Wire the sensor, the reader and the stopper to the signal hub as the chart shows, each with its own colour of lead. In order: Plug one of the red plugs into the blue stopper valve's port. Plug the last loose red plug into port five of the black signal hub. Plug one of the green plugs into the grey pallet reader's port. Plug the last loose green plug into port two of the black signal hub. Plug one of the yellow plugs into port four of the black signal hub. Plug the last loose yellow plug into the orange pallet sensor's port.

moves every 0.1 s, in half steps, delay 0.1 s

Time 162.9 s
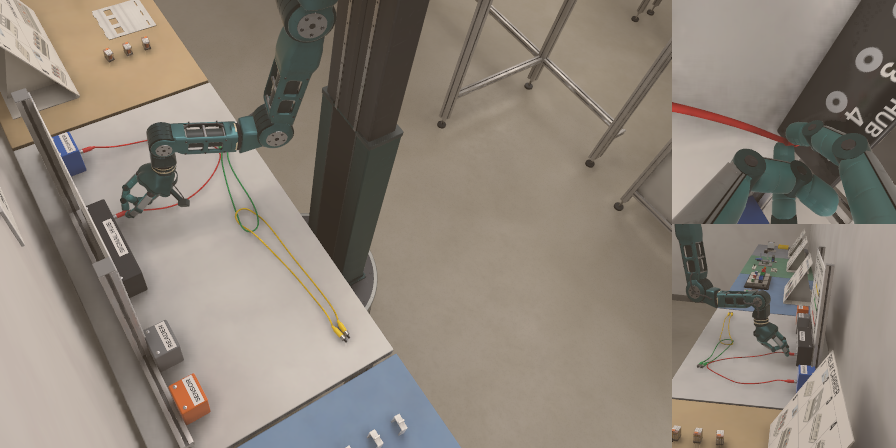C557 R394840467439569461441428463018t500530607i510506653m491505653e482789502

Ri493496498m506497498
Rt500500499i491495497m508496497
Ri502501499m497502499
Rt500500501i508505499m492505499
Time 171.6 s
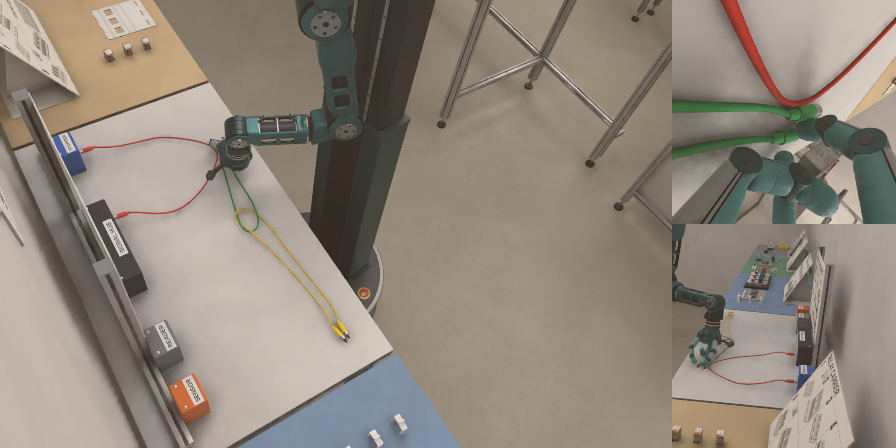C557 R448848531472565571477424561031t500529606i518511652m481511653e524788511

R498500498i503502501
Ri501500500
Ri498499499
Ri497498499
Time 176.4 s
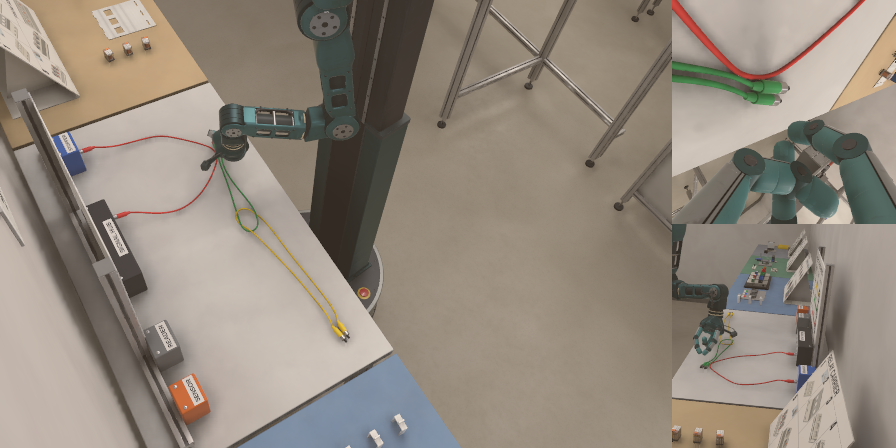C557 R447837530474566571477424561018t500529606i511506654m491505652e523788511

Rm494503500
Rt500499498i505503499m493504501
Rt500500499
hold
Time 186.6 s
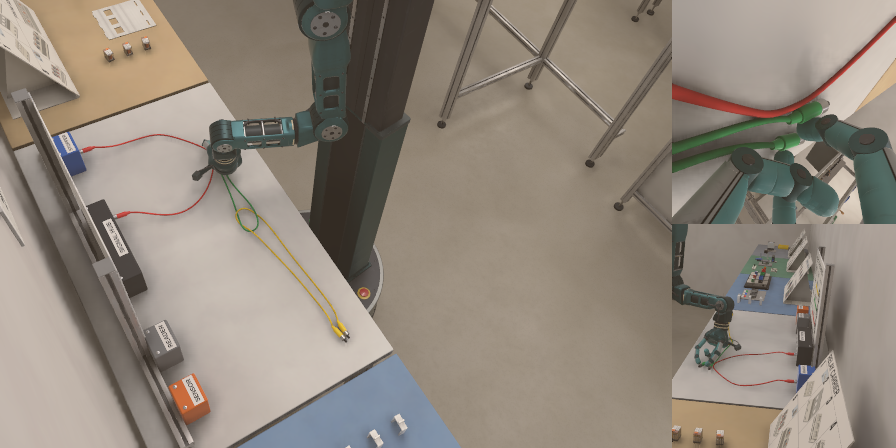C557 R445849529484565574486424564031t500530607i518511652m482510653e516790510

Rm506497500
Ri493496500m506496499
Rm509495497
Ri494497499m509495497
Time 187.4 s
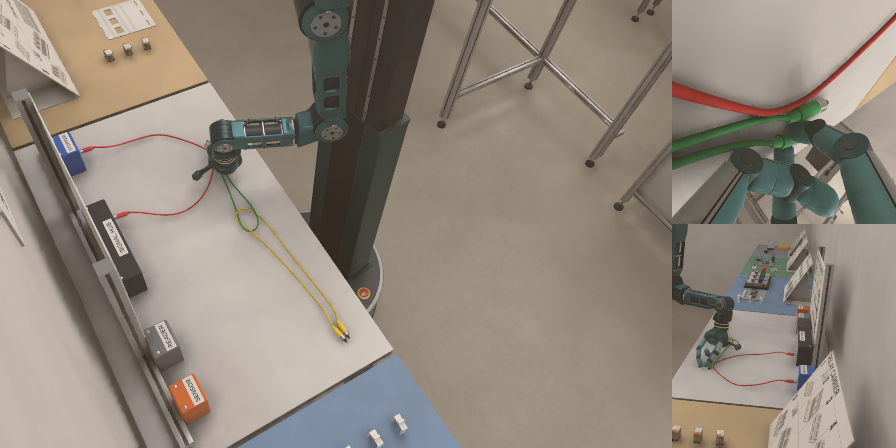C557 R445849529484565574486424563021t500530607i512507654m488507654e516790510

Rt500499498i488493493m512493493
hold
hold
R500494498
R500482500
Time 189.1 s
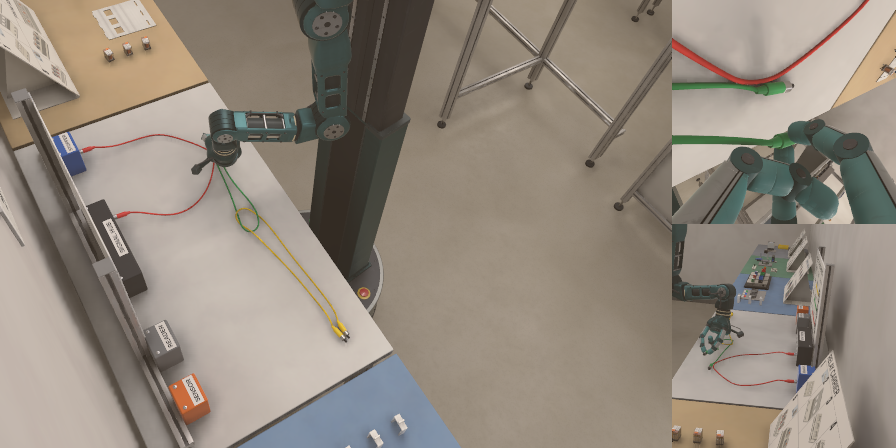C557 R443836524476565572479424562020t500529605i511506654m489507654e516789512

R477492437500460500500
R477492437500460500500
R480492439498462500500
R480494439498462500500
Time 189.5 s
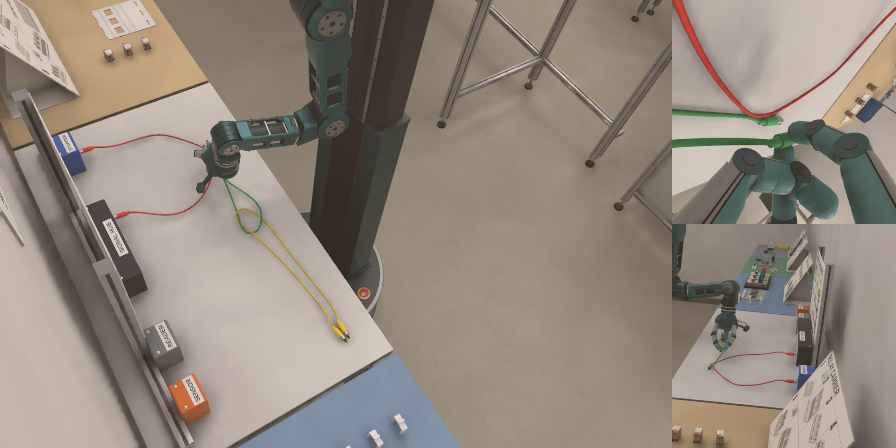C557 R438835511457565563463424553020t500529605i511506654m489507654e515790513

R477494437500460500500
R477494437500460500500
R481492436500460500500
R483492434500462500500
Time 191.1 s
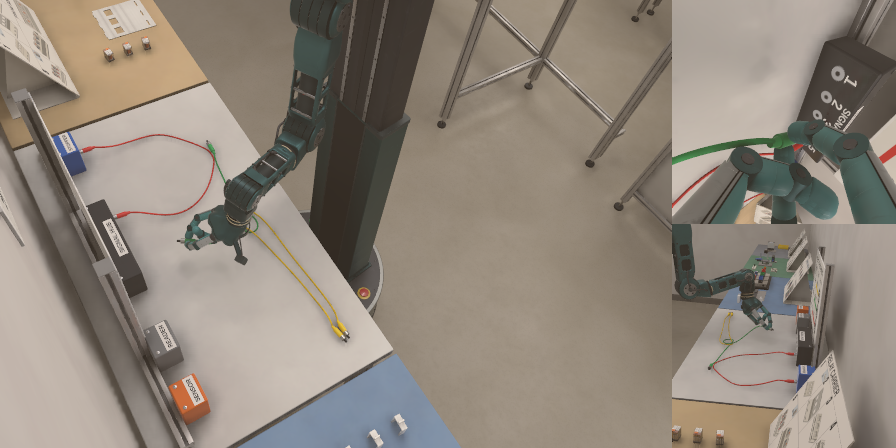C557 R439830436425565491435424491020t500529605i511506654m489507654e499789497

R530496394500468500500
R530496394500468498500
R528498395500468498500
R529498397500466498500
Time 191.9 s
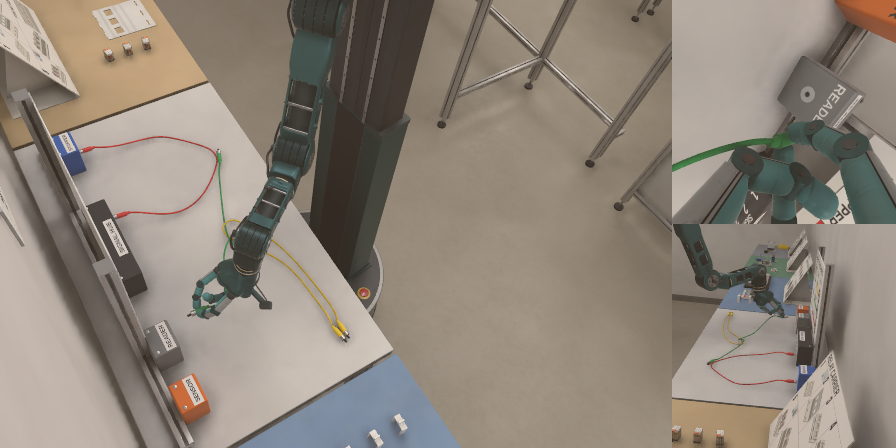C557 R451829392437566459445425464020t500529605i511506653m489507654e495782472

hold
R498498502498500498500
R498500502
hold
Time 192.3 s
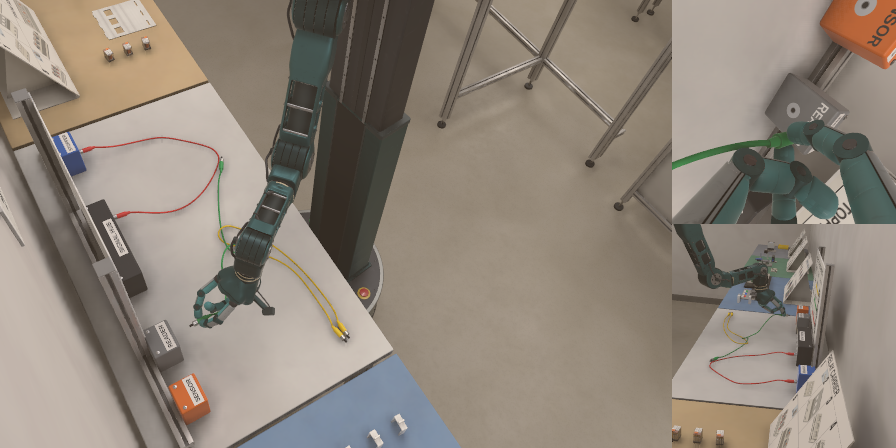C557 R452829391438566458446425463019t500529605i511506653m489506654e495782472

hold
R500500500
R498504500
R493522497502502500500
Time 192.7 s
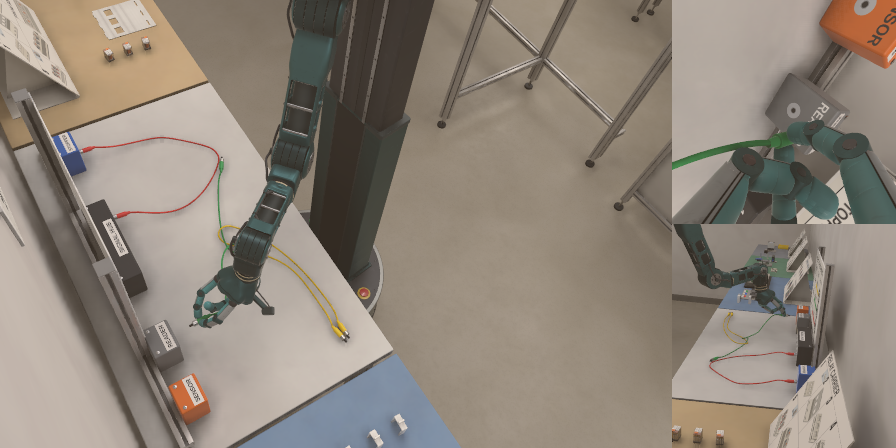C557 R451829391438566458445425463019t500529605i511506653m489506654e495782473

R486542493502504498500
R481550487
R479544486502502498500
R478526484
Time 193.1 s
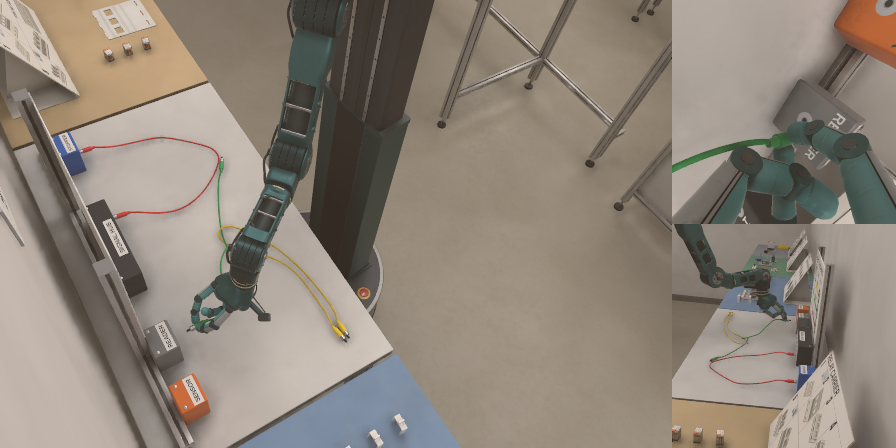C557 R449837390438567459444426464019t500529605i511506653m489506654e493780470

R479508486
R486500493
hold
hold
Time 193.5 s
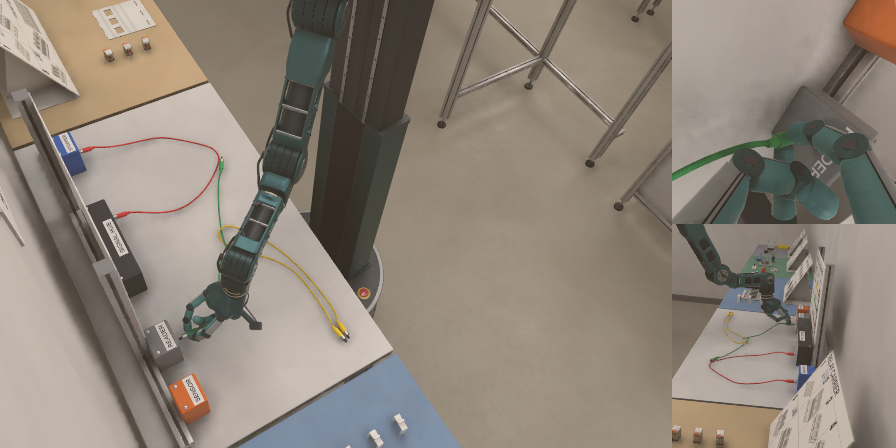C557 R445840387438567460443426463019t500529605i510506653m489506654e491778466

hold
R500500500
hold
hold
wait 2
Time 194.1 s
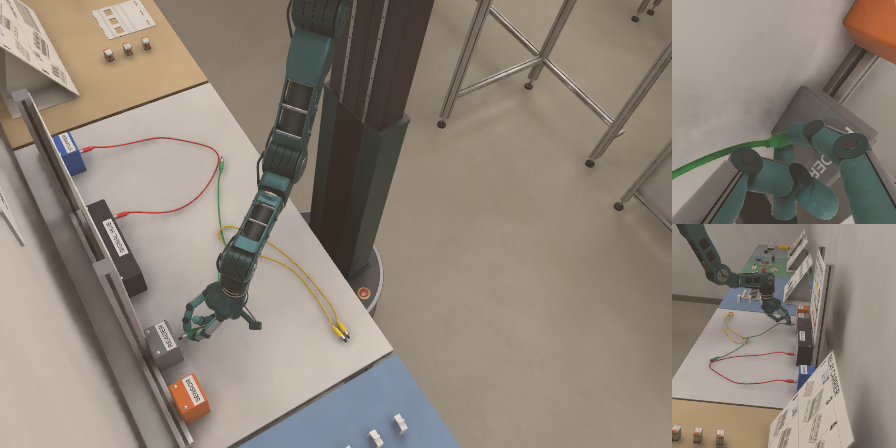C557 R445840387438567460443426463019t500529605i510506653m489506654e491778466

hold
hold
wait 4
R500500498
R495500497
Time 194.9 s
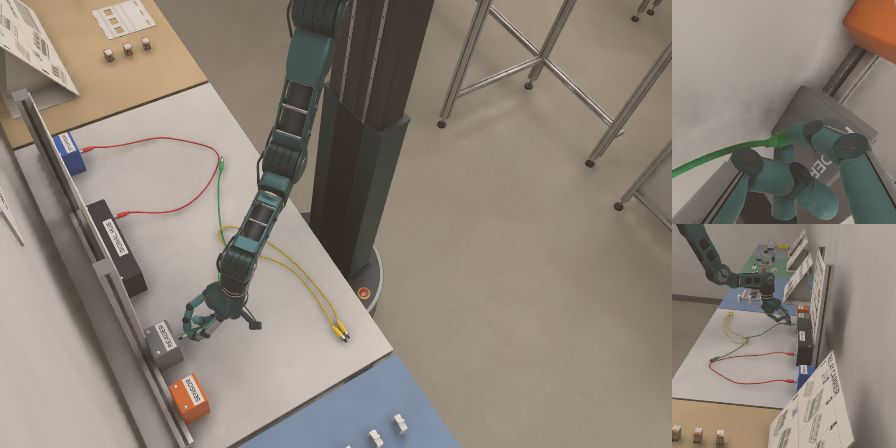C557 R445840387438567460443426463019t500529605i510506653m489506654e491778466

R486498491
R477498484
R479498488
R491502496t500499497i503502501m498501501
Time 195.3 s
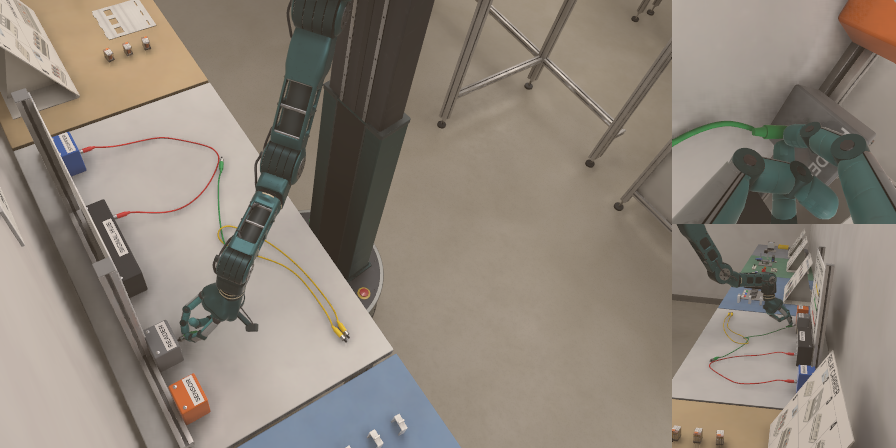C557 R442840385438567460443426463012t500529605i506503651m493504651e489775462

Ri503502502
Rt500500498m498501501
hold
Rt500501501
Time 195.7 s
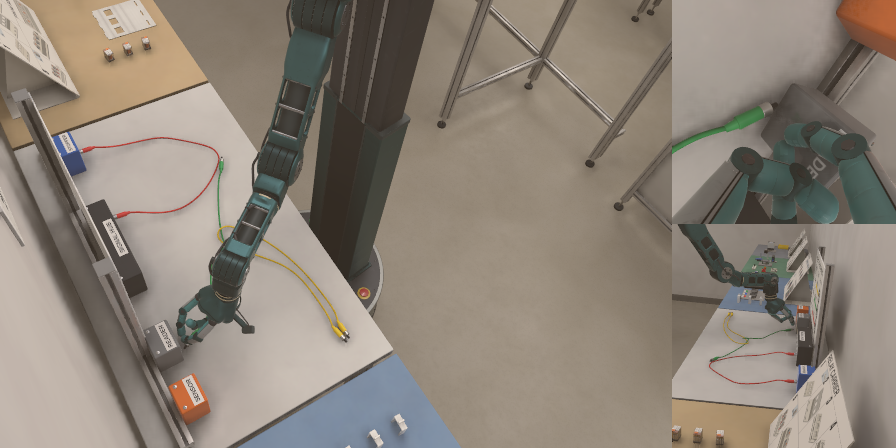C557 R441840385438567460443426463015t500528602i509505652m492505652e488775462

Rt500500502
Rt500500502i506503500m494503500
Rt500500503
Rt500501501m494503500
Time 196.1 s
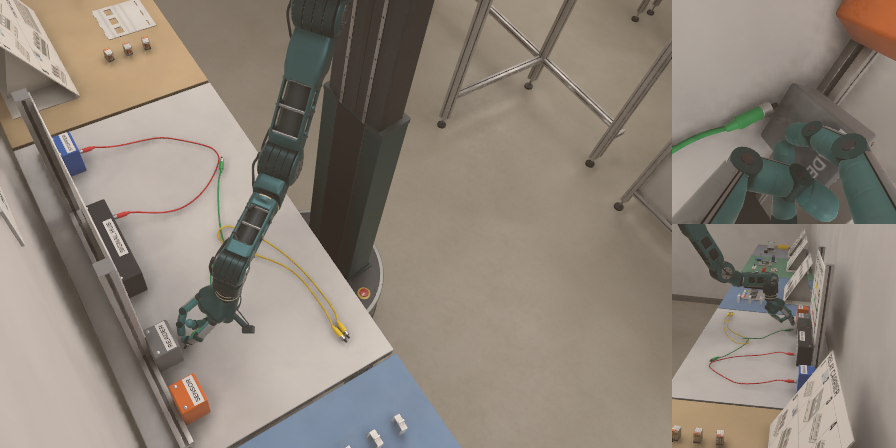C557 R441840385438567460443426463017t500529604i510506653m491505652e488775462

Rt500500498i505503500m495503501
hold
hold
hold
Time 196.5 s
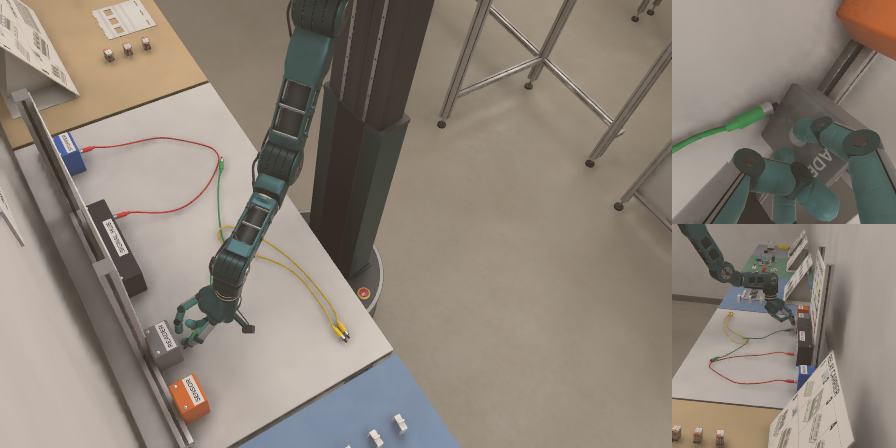C557 R441840385438567460443426463027t500529603i516509653m484509653e488775462

hold
Rt500500501
hold
Rt500500502
hold
Rt500501503
Ri502501500m498501500
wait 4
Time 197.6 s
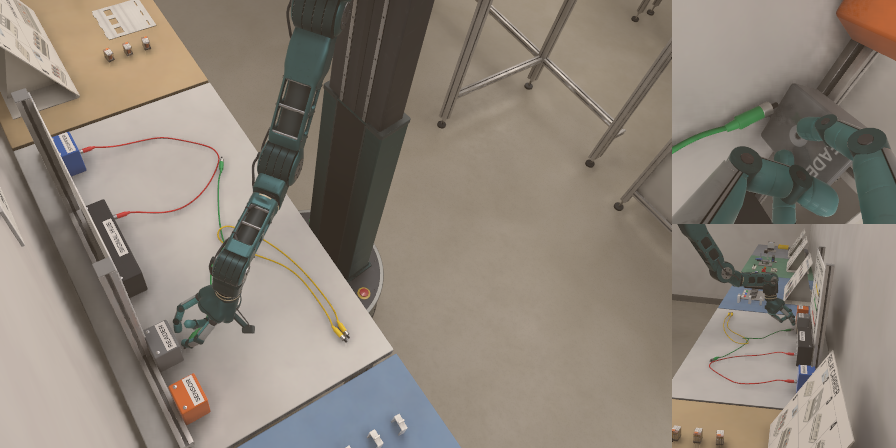C557 R441840385438567460443426463032t500530607i519511653m482510653e488775462

hold
hold
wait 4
R503504504498484500500
R504508509498470502500
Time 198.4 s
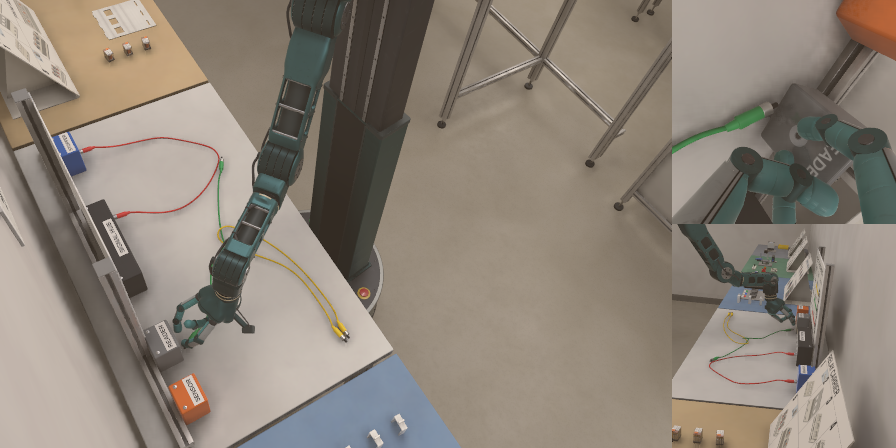C557 R441840385438567460443426463032t500530607i519511653m482511653e488775462

R505512513498462502500
R504510511498462502500
R504512511498460500500
R504512509496462501500
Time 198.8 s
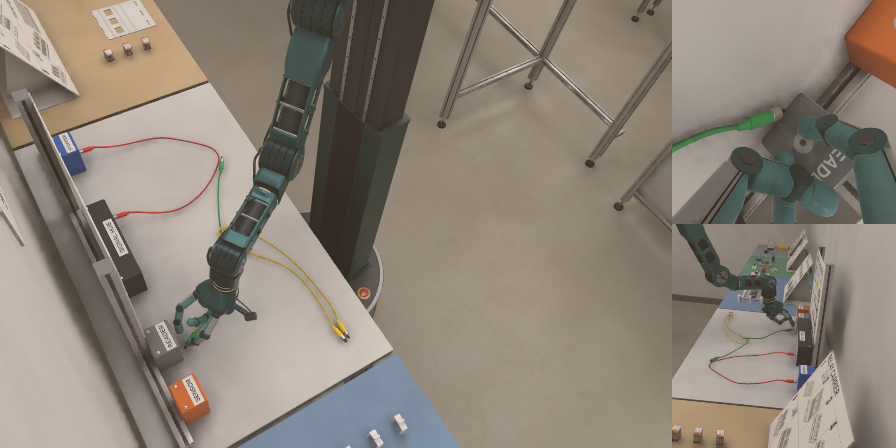C557 R442842386448566446455425452032t500530607i519511653m482511653e489779469

R502518510496464503500
R504524509498468502500
R503526506500480500500
R500526502
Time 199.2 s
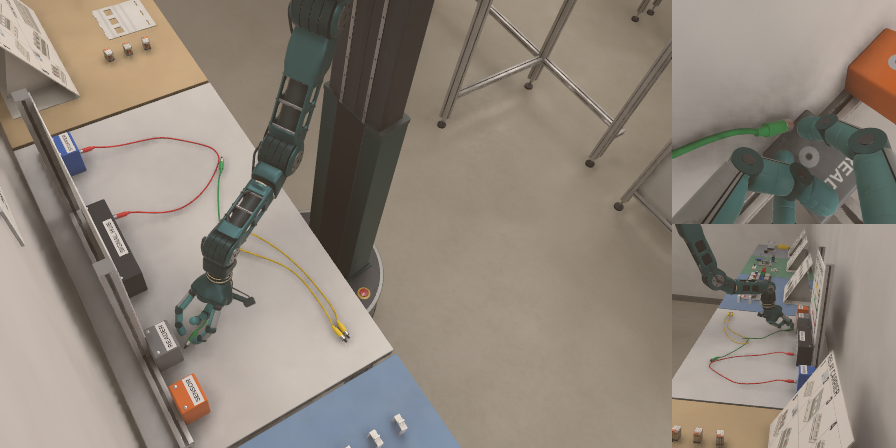C557 R444845388464564433469424443032t500530607i519511653m482511653e488782475

R500516498
R500506500
hold
hold
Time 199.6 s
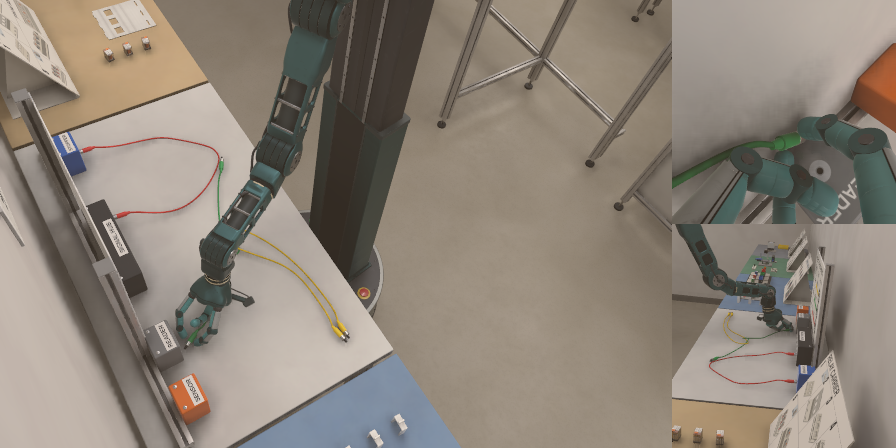C557 R444849388466565432471424442032t500530607i519511653m482511653e487781474

hold
hold
Ri494497501m506497501
hold
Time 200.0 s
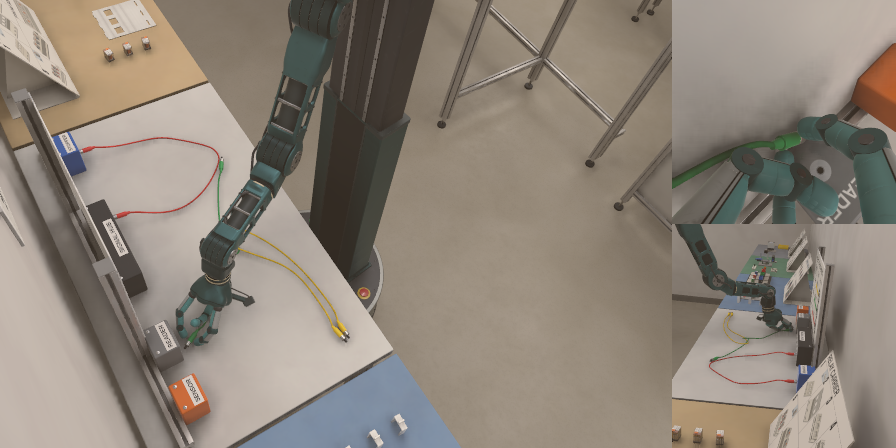C557 R444849388466565432471424442032t500530607i519511653m482511653e487781474

Rm506497500
Ri493496499m508495498
Rm509495497
Ri494497498m509495497
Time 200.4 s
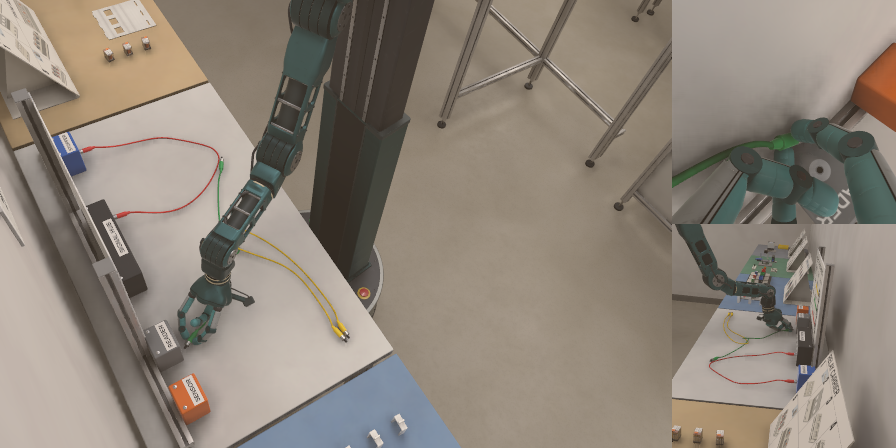C557 R444849388466565432471424442023t500530607i513507654m487507654e487781474

Ri492495497m510494496
R500502500500500500500i490494496m511494495
Ri489494495m512493493
Ri488493493
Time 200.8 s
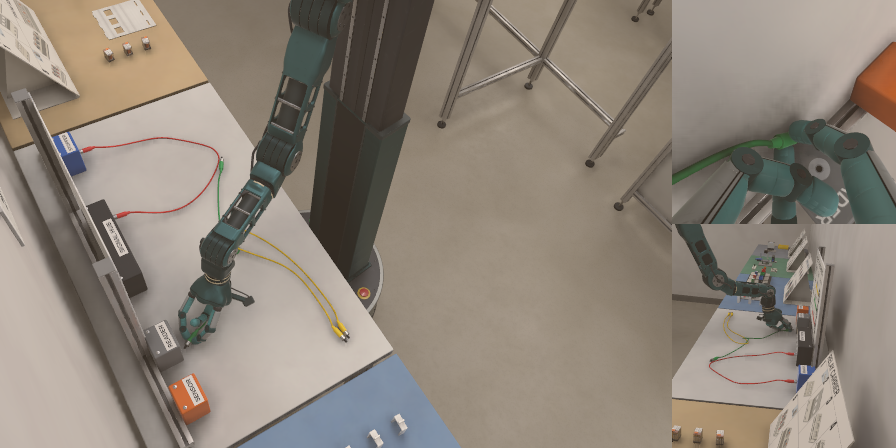C557 R444848388466564432471423443021t500530607i512507654m489507654e487781474

Rt500499498
Ri488493493m512493493
hold
R502496500
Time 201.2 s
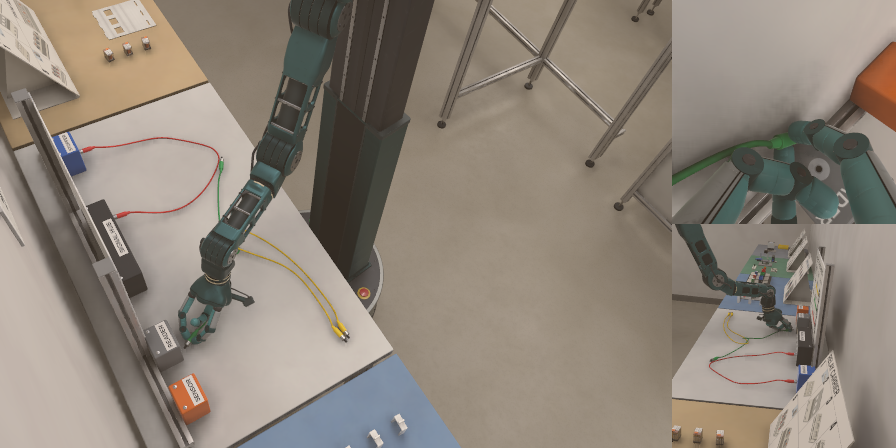C557 R444848388466564432471423443020t500529605i511507654m489506654e487781474

R502490500500502500500
R502484498500510500500
R504484499500520500500
R508484498502530500500
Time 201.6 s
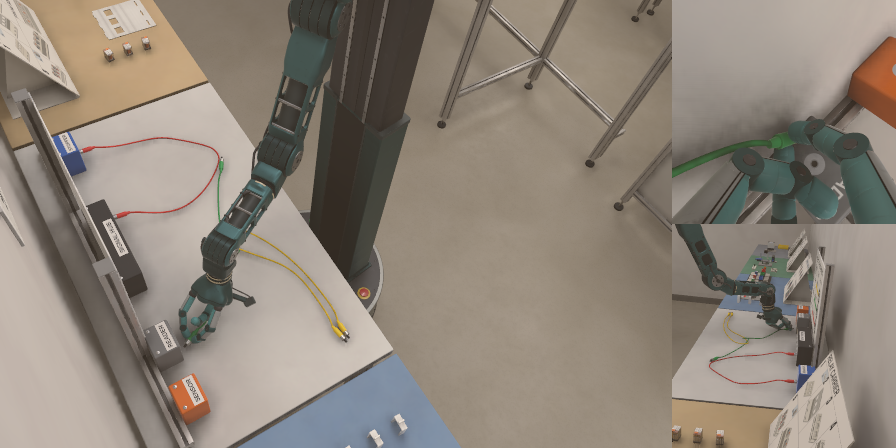C557 R444846388463565433468424444020t500529605i511507654m489506654e488782475

R508484498502532500500
R507484496500534500500
R506484497500534500500
R506484497502534500500
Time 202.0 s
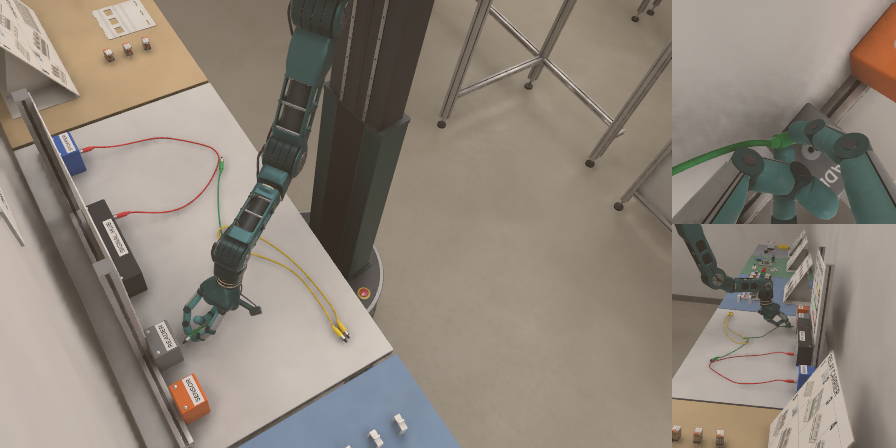C557 R445843388448565444456424452020t500529605i511507654m489506654e490781473

R506484497502532498500
R501488496500528498500
R496490493500520500500
R497494494500512500500
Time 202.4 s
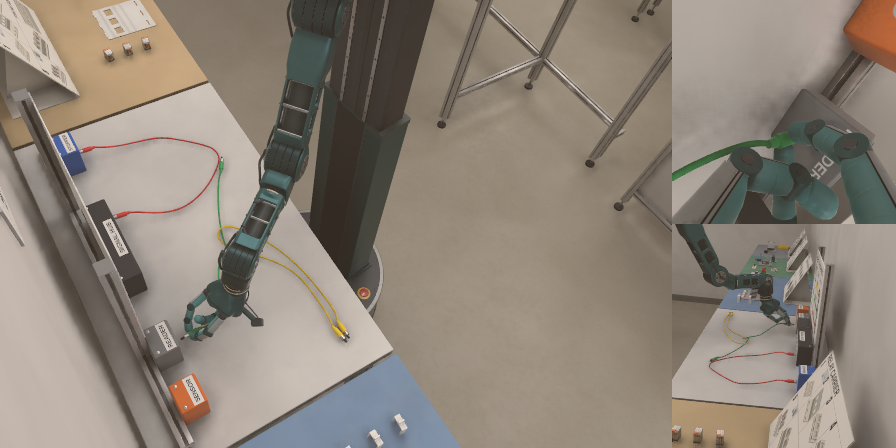C557 R445840387438566457446425463020t500529605i511506654m489506654e492779468

hold
hold
hold
R498502500
R494502499
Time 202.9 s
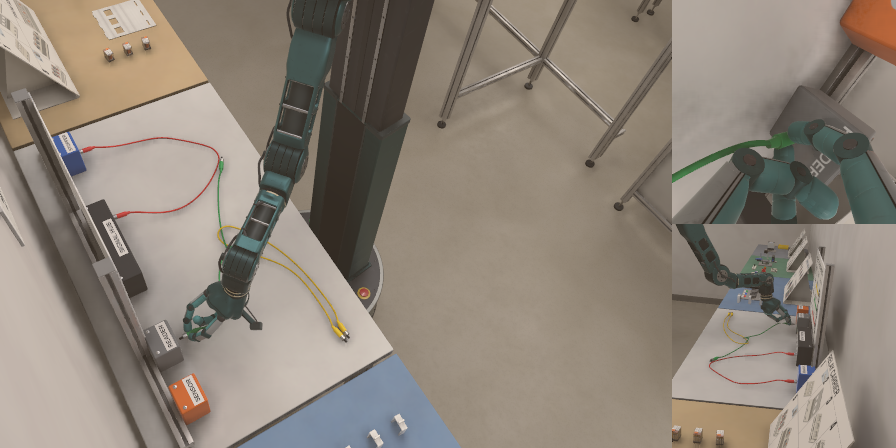C557 R445840387437566459444425465020t500529605i511506654m489506654e491778467

R484502491
R477500484
R481500487
Ri502501501m498501501
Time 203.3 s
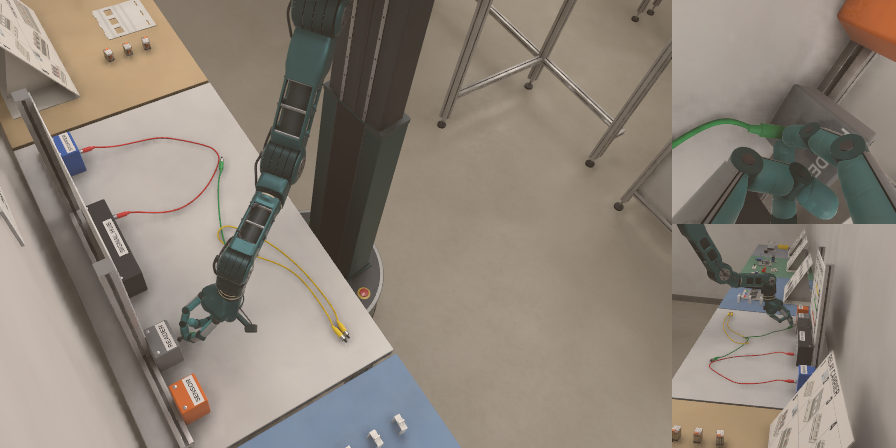C557 R442840385437566459445425465012t500529605i506504651m494503651e490777464

Rt500501501
hold
Rt500500498m499501501
Rt500499498m498501501
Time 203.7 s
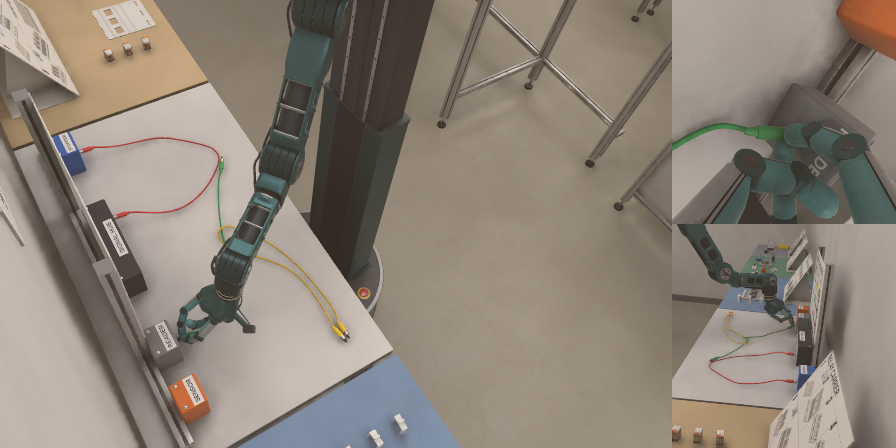C557 R441840385437566459445425465016t500530605i508505652m492505652e489776463

Rt500499498i506503500m494503500
Rt500499499
Ri506503500m494503500
Ri505503501m494503500
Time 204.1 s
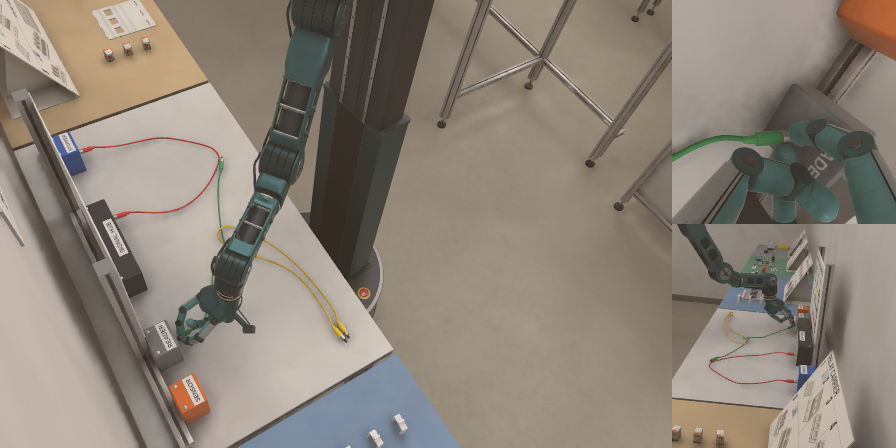C557 R441840385437566459444425464022t500528603i513507652m487507652e489776463

Rt500501501m496502500
Rt500501502
Rt500501502
Rt500501502
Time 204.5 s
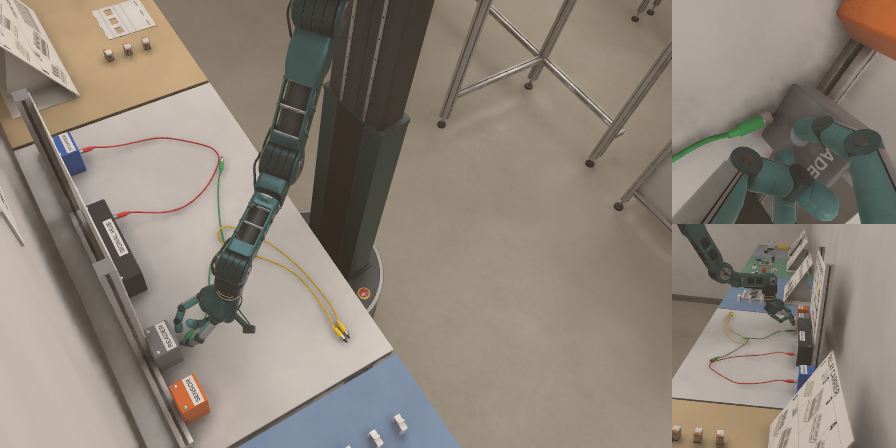C557 R441840385437566459444425464028t500529604i516509653m483510652e489776463

Rt500500502
hold
hold
Ri502501500m498501500
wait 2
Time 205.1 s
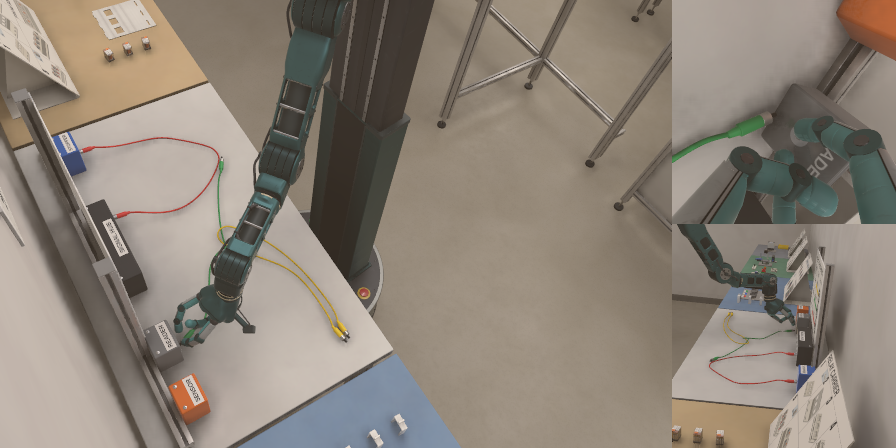C557 R441840385437566459444425464030t500529607i518510653m482511652e489776463

hold
hold
hold
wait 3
R500506508500484500500
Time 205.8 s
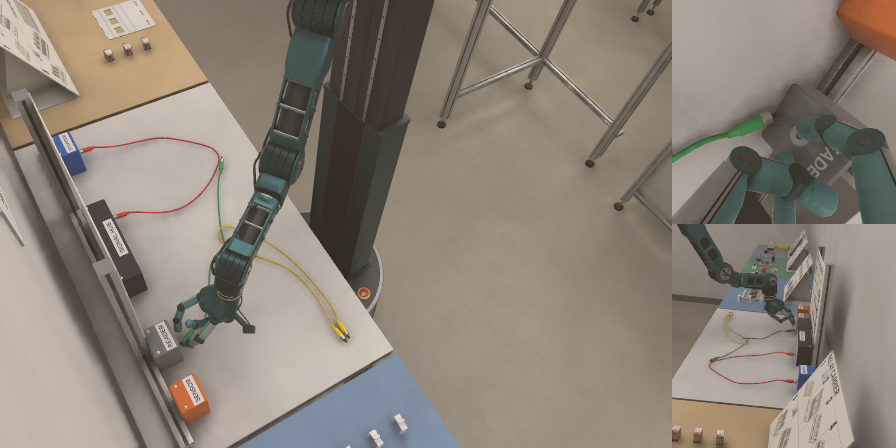C557 R441840385437566459444425464031t500529607i518511653m481511652e489776463

R499510515500468500500
R500514520500460500500
R499514516498462502500
R499520516498464502500
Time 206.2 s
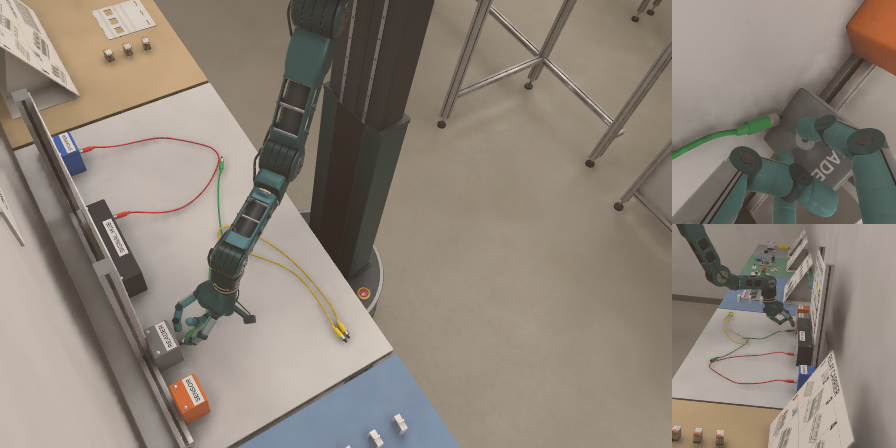C557 R441842387445566449452425455032t500529606i518511653m481511652e489779469

R498524513500468500500
R500528508500480500500
R500528502
R500518502
